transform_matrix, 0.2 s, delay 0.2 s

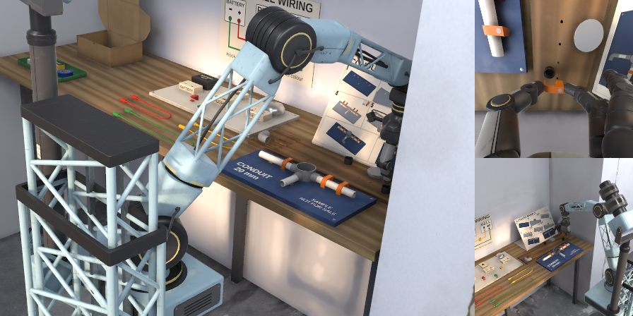R 763 -170 78, 5 0 -100, 100 2 5, 31, tips 0 -29 175, 30 95 176, 0 26 177, -30 102 173. Base. Camera -760 -1022 896, 66 62 -43, 71 -71 5
matrix: -0.020 0.999 0.050 0.763 1.000 0.020 0.000 -0.170 -0.001 0.050 -0.999 0.078; gripper: 0.031; thumb: 0.000 -0.029 0.175; index: 0.030 0.095 0.176; middle: 0.000 0.026 0.177; ring: -0.030 0.102 0.173
base: 0.000 0.000 0.000

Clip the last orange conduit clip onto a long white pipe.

matrix: -0.020 0.977 0.214 0.738 1.000 0.020 0.001 -0.100 -0.003 0.214 -0.977 0.089; gripper: 0.016; thumb: 0.000 -0.019 0.173; middle: 0.000 0.012 0.173; ring: -0.030 0.102 0.174
